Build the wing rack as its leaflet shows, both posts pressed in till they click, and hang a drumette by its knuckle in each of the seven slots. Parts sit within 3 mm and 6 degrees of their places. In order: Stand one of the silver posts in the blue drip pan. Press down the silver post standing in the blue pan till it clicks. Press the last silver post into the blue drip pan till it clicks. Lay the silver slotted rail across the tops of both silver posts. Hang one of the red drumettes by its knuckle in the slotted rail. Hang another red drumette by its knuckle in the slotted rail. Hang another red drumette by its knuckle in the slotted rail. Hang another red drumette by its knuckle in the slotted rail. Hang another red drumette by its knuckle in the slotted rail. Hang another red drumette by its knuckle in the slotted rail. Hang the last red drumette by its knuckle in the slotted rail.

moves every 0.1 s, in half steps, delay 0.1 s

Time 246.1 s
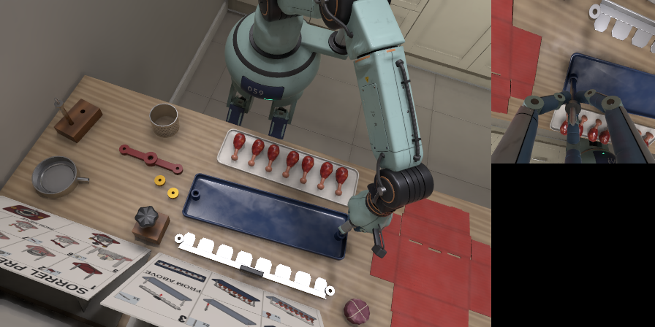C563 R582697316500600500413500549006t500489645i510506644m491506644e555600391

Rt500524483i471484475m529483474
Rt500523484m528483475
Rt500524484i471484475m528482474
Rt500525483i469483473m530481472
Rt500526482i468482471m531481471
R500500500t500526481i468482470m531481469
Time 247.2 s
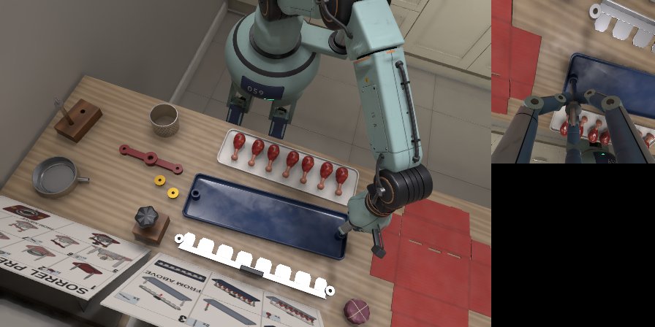C563 R582698316500600500413500549004t500490644i510505643m492506643e556600391

hold
R500510500
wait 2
R500504500
R500498500
R500496500
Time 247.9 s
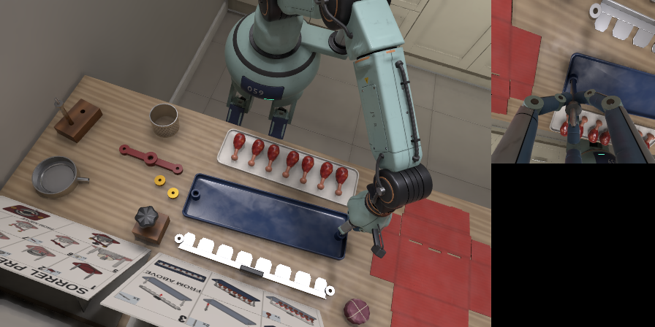C563 R582698317500600500413500549004t500490644i510505643m492506643e556600391

hold
hold
Ri467483470m531480470
hold
R500494500
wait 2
Rt500514492i481490487m518488487
Rt500499500i499500500m501500500
Rt500498500i502501500m498501500
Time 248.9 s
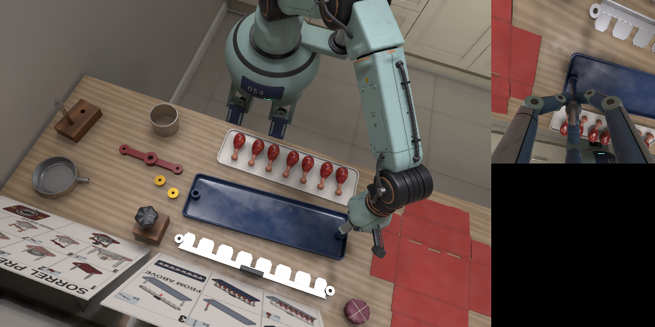C563 R582697316500600500413500549006t500489644i510506644m491506645e555600391

Rt500496500i503502500m497502500
Rt500491500i508504500m492504500
Rt500489501i510506501m489506501
Rt500492502i507504502m491504502
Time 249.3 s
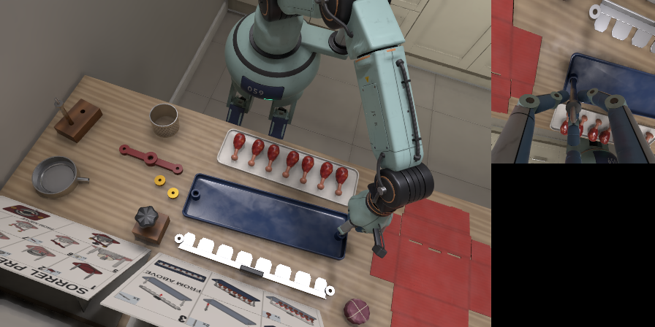C563 R582697316500600500413500549023t500480645i517510645m484510645e555599391

Rt500496502
R500492500t500498501i501501501
R500474500
R500452500i501501500
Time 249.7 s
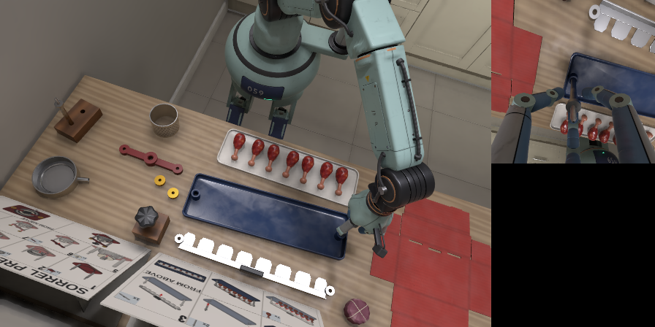C563 R582694316500600500413500549032t500475646i521512646m479512646e555598392

R500430500
R490428505499496502500
R468442513496490502500
R443464522493484503500
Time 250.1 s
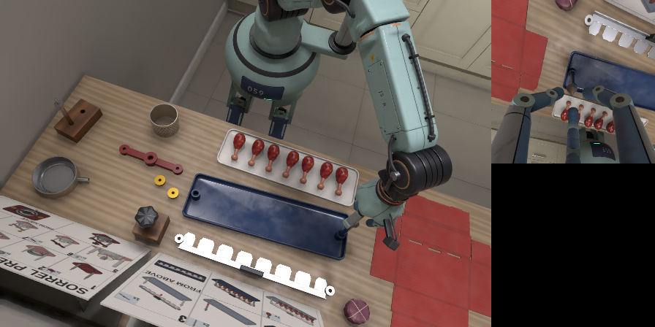C563 R578680318499600498411500546033t500475646i522513646m479512647e553592397

R419484533492478505500
R403496539490474508500
R402500541488474507500
R403500539488474507500
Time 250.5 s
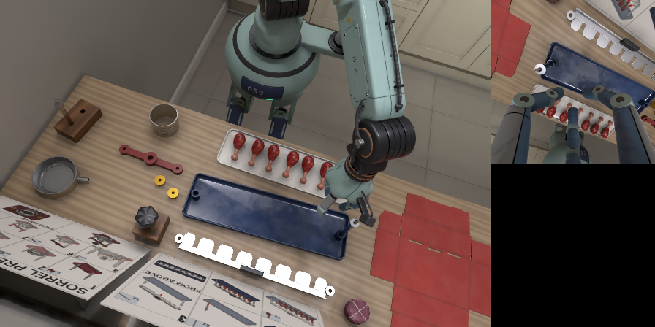C563 R559678325496599490404499529033t500475646i522513646m479512647e544581409

R403498539488472507500
R400498540488472507500
R402500541488474507500
R402500541490474508500
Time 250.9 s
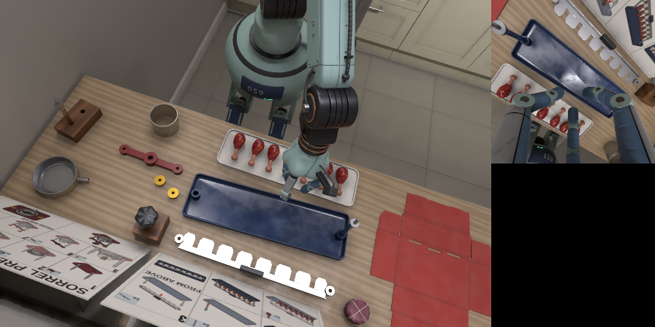C563 R537678334495598480400497508033t500475646i522513646m479512647e536573421

R400500540492474509500
R400500540493474510500
R401500538495472511500
R401500538500472512500
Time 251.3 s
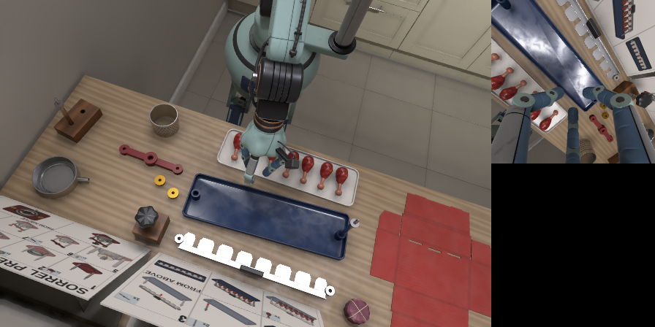C563 R515678343493596473401490488033t500475646i522513646m479512647e531569430

R403500539501474513500
R401498538503476514500
R401498538506474513500
R404500538507474514500
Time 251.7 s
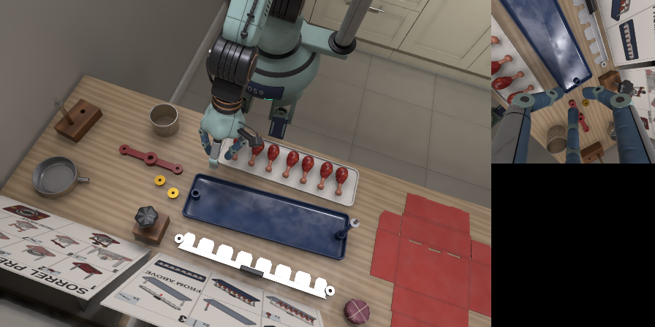C563 R496678350491596473406482471033t500475646i522513646m479512647e528568433

R400502540506474516500
R404502538507476514500
R401500538507476514500
R402500537507474514500
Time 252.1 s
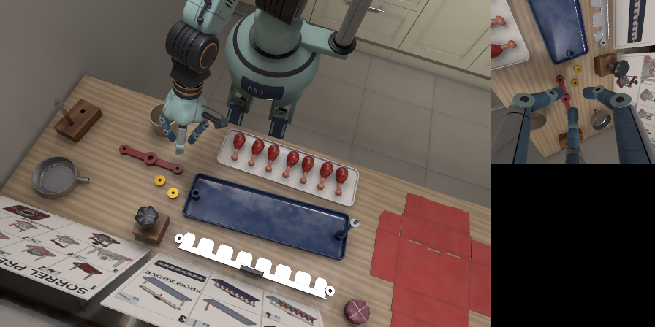C563 R471678360485596475417474450033t500475646i522513646m479512647e522569434

R402500537508474513500
R398500539510474511500
R398500539510474507500
R402500537509474504500
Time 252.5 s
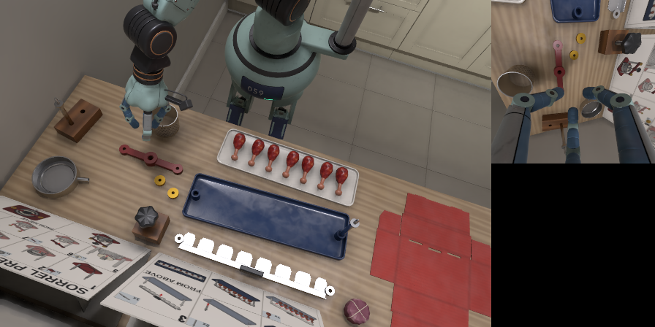C563 R449678368484596478431473433033t500475646i522513646m479512647e513572432

R401502538512474500500
R399502537513474499500
R399500537514472497500
R399500537515472495500
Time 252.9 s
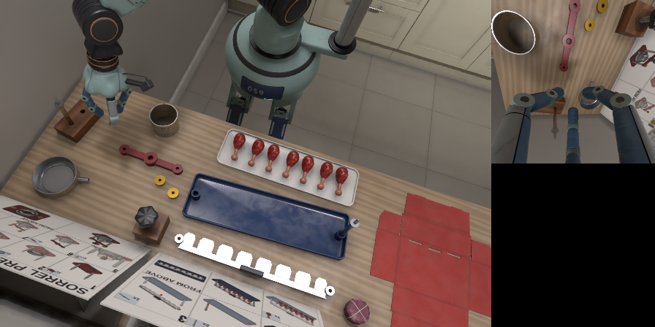C563 R427678377489598484446481418033t500475646i522513646m479512647e500578429

R398500539513472494500
R399502537513472494500
R399502537516474494500
R404506533515476495500
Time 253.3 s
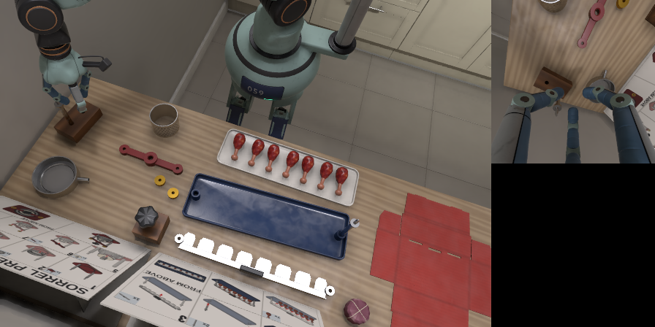C563 R405678386497600494464493407033t500475646i522513646m479512647e482591427

R417514529510478495500
R441514521508484495500
R475508510504492501500
hold
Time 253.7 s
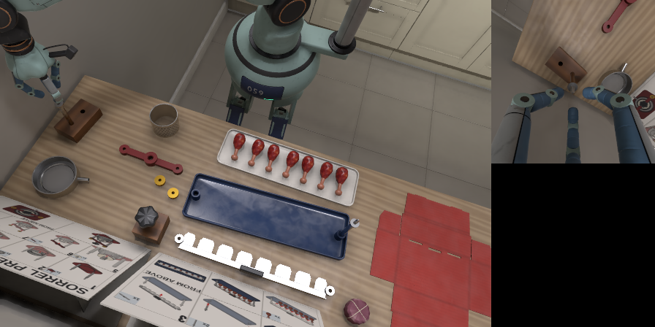C563 R393681391501600500475500403033t500475646i522513646m479512647e470603426

hold
hold
hold
hold
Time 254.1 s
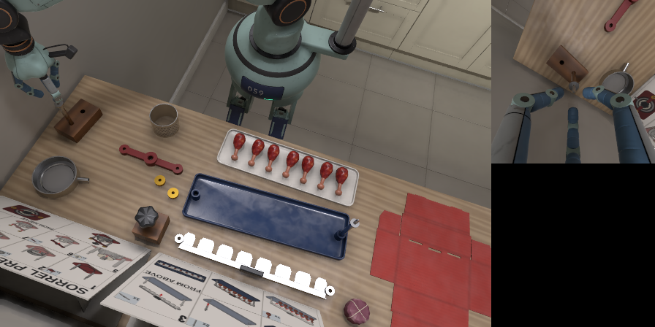C563 R393680391500600500475500403033t500475646i522513646m479512647e471603426

hold
hold
R500502500
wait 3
R501516498
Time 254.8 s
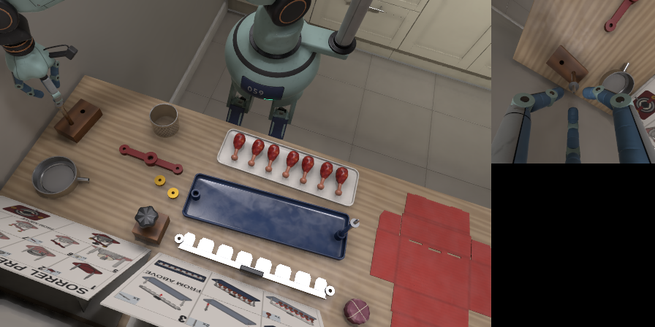C563 R393681391500600500475500403033t500475646i522513646m479512647e471603426

R501534498
R500544500
R500546500
R500546500
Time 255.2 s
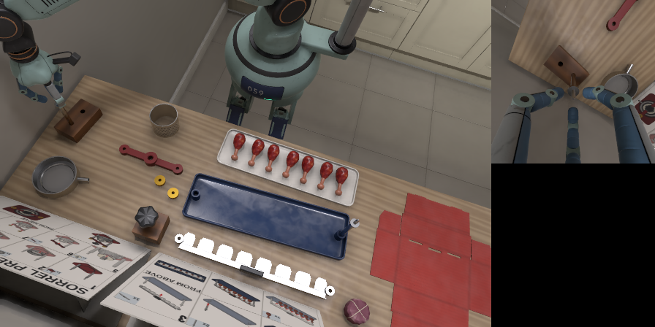C563 R393688390500600500475500403033t500475646i522513646m479512647e469605425

R500542500
R502534501
R500522500
R500510500
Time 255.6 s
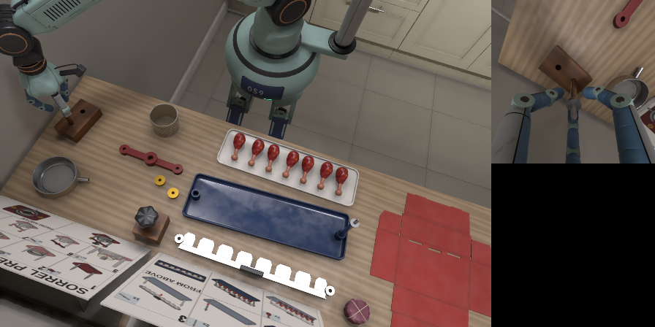C563 R393696391500600500475500403033t500475646i522513646m479512647e468607425

R500504500
hold
Rt500505500i496497500m505497500
Rt500512500i491494500m510494500
Ri491494500
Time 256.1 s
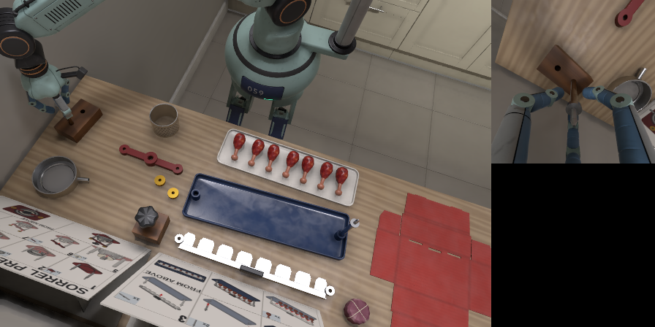C563 R393697390500600500475500403029t500478646i520512646m481511647e468607424

Rt500505500i496498500m505497500
Rt500502500i496498500m503499500
Rt500506498i493496497m508496496
Rt500501500i497499500m501499500
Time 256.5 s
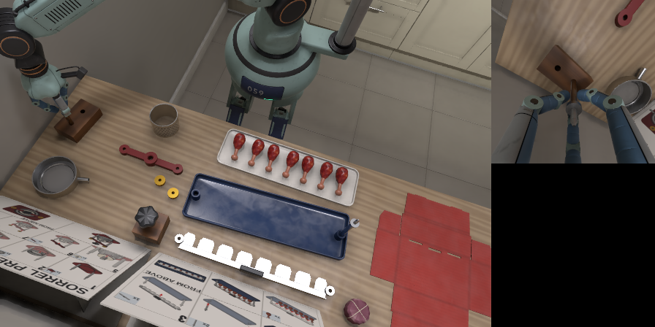C563 R393697390500600500475500403012t500486647i513507646m489507647e468607424

Rt500505497i493496496m507495496
Rt500509495i488493493m512493493
Ri489494493
Ri490494494
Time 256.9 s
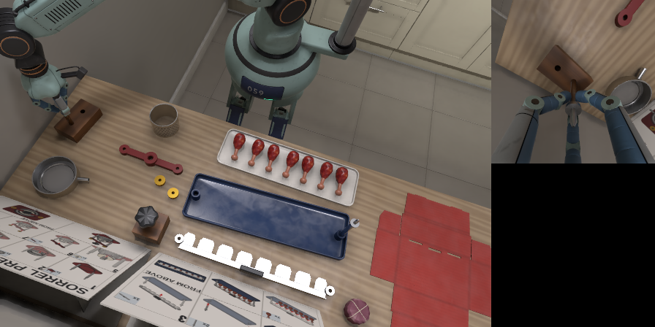C563 R393697390500600500475500403007t500488646i511506645m491505646e468607424

R500496500t500512494i486492491m515492490
R500484500t500521488i475486481m526486480
R501468498t500527481i468481471m533481469
R501450498
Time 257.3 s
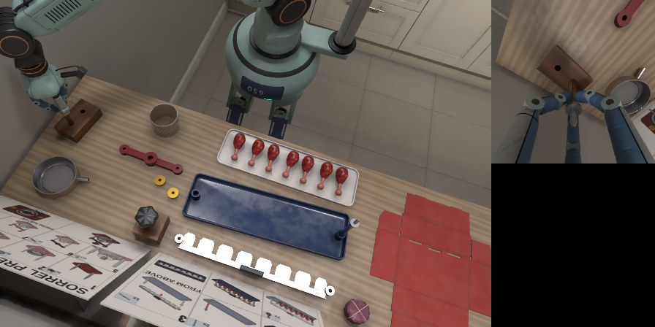C563 R393695390500600500475500403005t500490645i510506645m492505645e469606425

R507436497t500525482m531481471
R525444488t500525483i469482473
R547462476i469482472
R571482460
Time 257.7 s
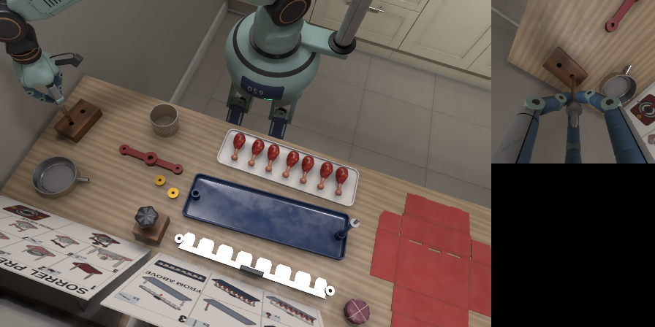C563 R397684389499600500475500403005t500490645i510506645m492505645e474599425

R585494453
R592498450
R595498450
R595498450
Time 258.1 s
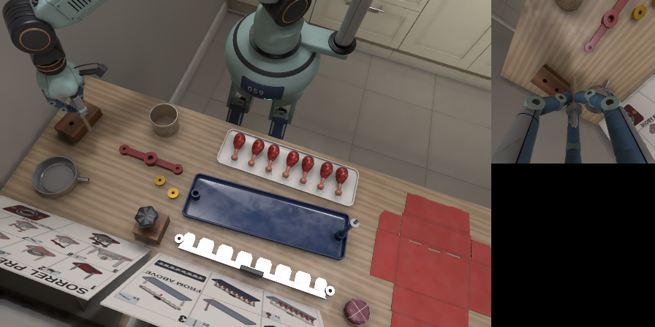C563 R415683378499600500475500403005t500490645i510506645m492505645e487590421

R593498449
R593498449
R592498450499500497500
R595498450
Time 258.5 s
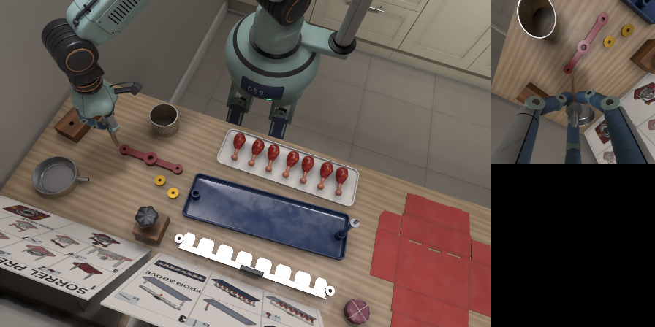C563 R436682367499600500475500403005t500490645i510506645m492505645e498585419

R595500450
R592500450
R592498450
R595498450
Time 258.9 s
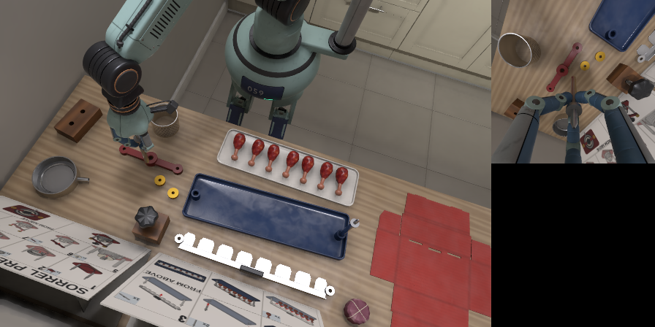C563 R456682356500600500475500403005t500490645i510506645m492505645e507582416

R595500450
R589500451
R582502455
R563512465
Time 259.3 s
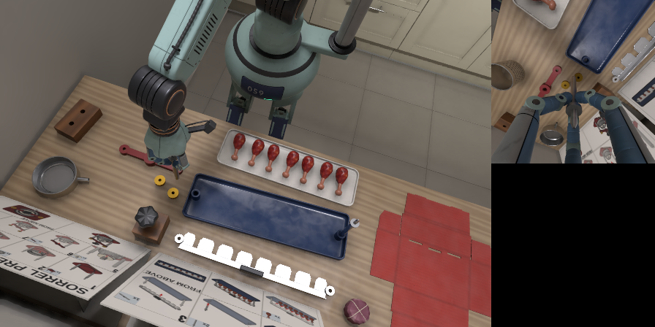C563 R477683345500600500475500403005t500490645i510506645m492505645e514581413

R540522479
R515524491
R504522498
hold
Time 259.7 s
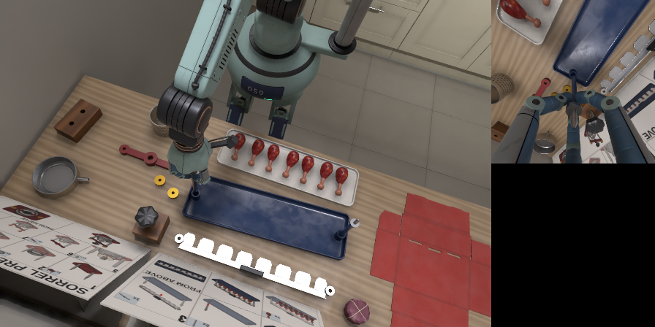C563 R484687341500600500475500403005t500490645i510506645m492505645e515583410

R500502500
hold
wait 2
R501502503i469481472m532481471
R501504503502500501500
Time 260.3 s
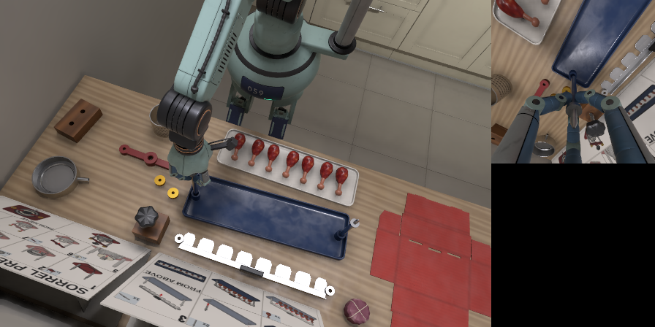C563 R484688341500600499475500403005t500490645i510506645m492505645e515583410

R502508501
R502510501
R499512502499500502500
R499514502
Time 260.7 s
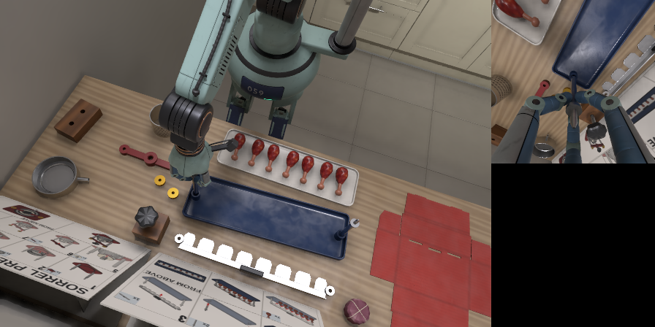C563 R484690341500600500475500403005t500490645i510506645m492505645e515584409

R500516500
R500516500
R500518500
R500522500
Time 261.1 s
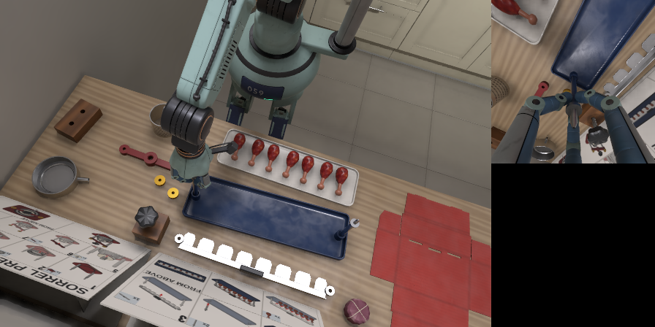C563 R484694341499600500475500403005t500490645i510506645m492505645e515585408

R502522501
R502522501
R500518500
R500512500
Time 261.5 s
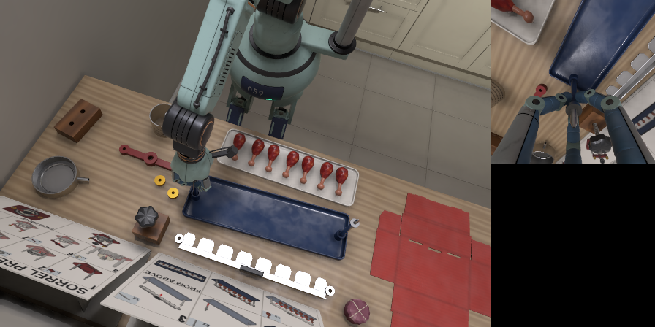C563 R484698341499600500475499403004t500490645i510506645m492505645e514586406

hold
hold
R500504500
R500498500
R500496500
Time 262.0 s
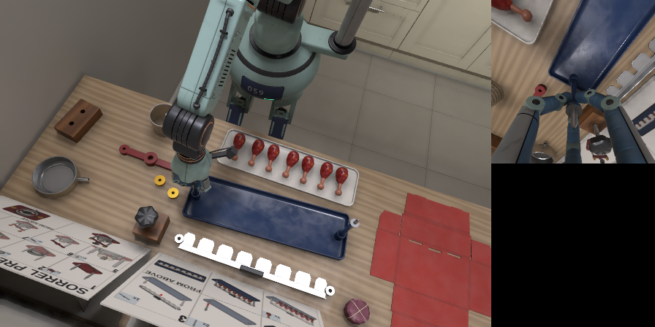C563 R484698341499600500475499403005t500490645i510506645m492505645e514586406

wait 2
Rt500514492i482489488m518489487
Rt500501500i499500500m501500500
Rt500498500i502501500m498501500
Rt500496500i503502500m497502500
Rt500489500i509505500m490506500
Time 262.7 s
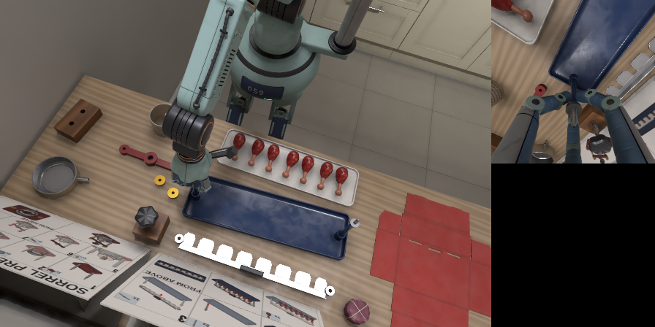C563 R484698341499600500475499403010t500488646i512507646m490507646e514586407

Rt500487500i511506500m488507500
Rt500491501i507504501m491505501
hold
R500492500
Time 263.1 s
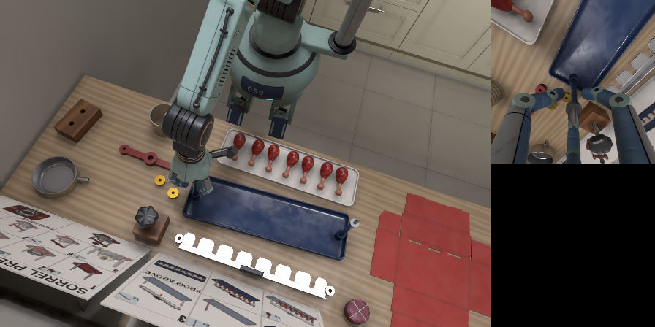C563 R484698341499600500475499403033t500475646i521512646m479513646e514586407

R500474500
R500450500
R500428500
R508426491
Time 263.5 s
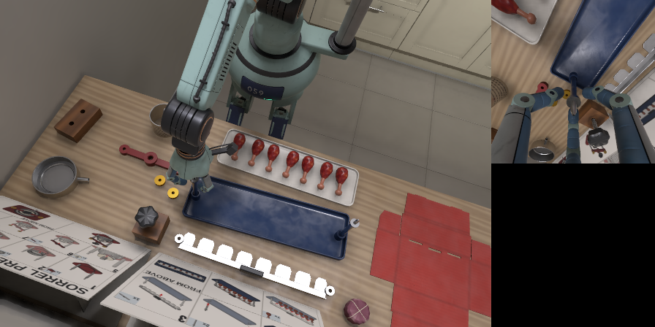C563 R484690341499600500475499403033t500475647i521512646m479513647e516583410

R521442471502502501500
R538470446t500497500i503502500m497501500
R552496427501502498500
R560520419
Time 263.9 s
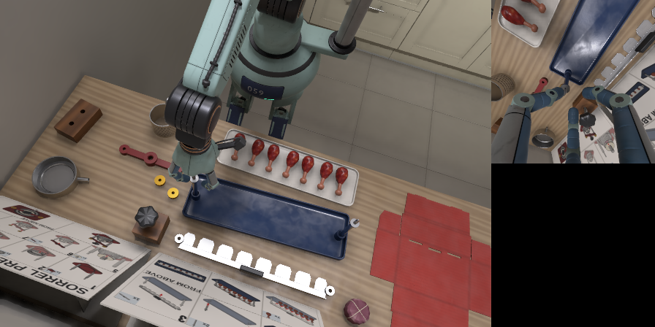C563 R490680333498600500474500403036t500474647i523513646m478513647e519585407

R557538423500502500500
R556550425498504499500
R552556427
R554560425498502499500
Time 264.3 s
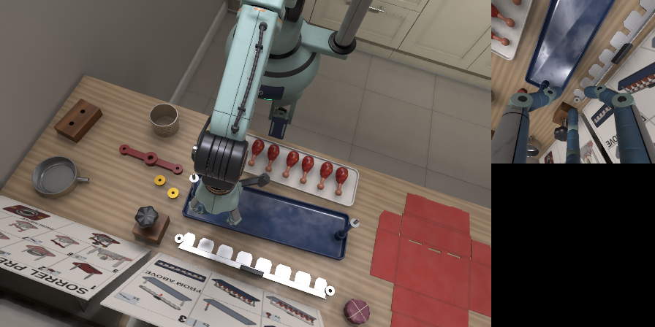C563 R503688316499600501472500404040t500472647i524514646m476514647e522597393

R552560427
R554562428498502499500
R554560428
R547554435
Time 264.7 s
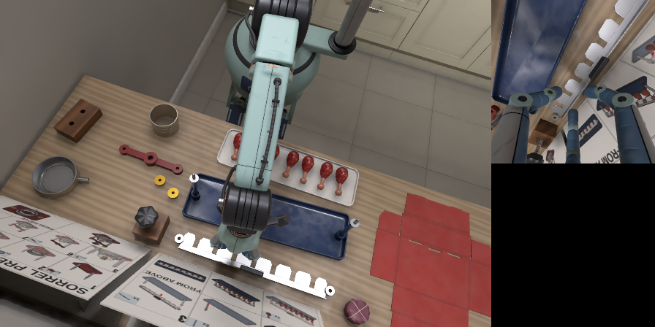C563 R515701300500600501470501404040t500472647i524514646m476514647e526615380

R536542449497502501500
R520524470
R508510488
R501502498
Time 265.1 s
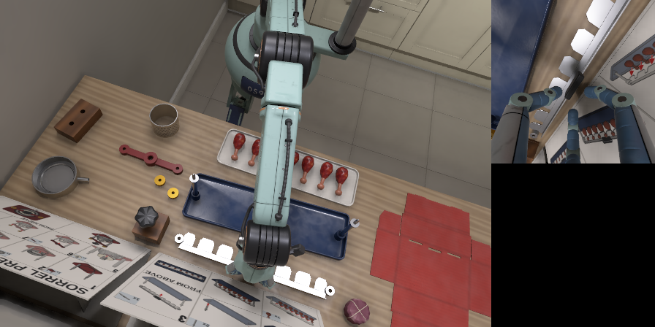C563 R522709291500600501469500405040t500472647i524514646m476514647e529627375

hold
hold
hold
hold
hold
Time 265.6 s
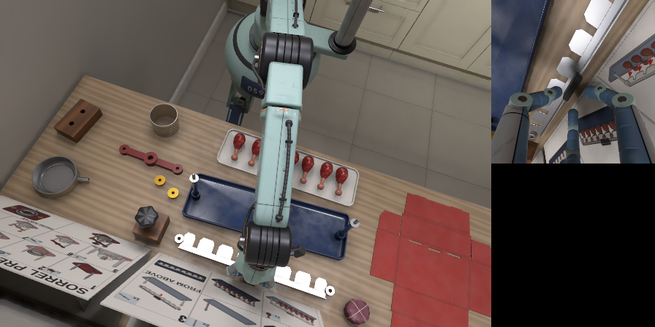C563 R522709291500600500470500405040t500472647i524514646m476514647e529626375

R498500499
hold
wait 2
R498516499
R499532497
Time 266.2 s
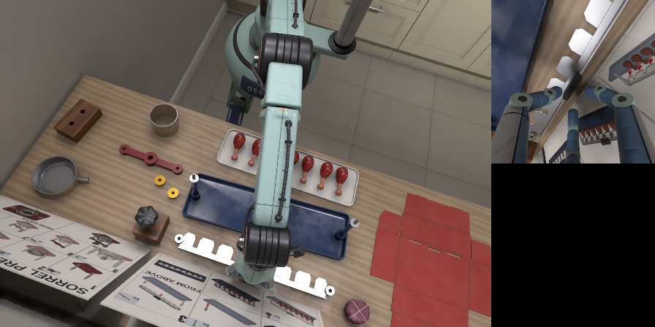C563 R521709291500600500470500405040t500472647i524514646m476514647e528627375

R501540498
R500538500
R500532500
R500522500
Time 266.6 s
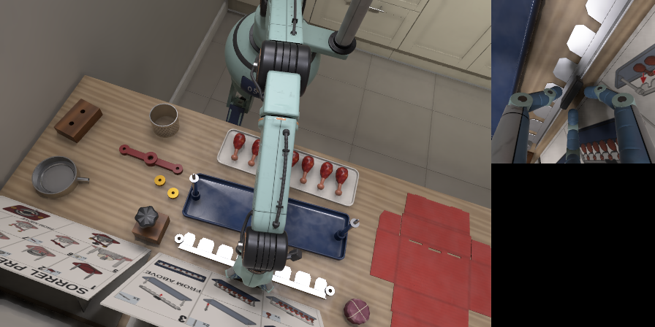C563 R521717291500600500470500405040t500472647i524514646m476514647e528631374

R500510500
hold
hold
Rt500506500i495497500m505497500
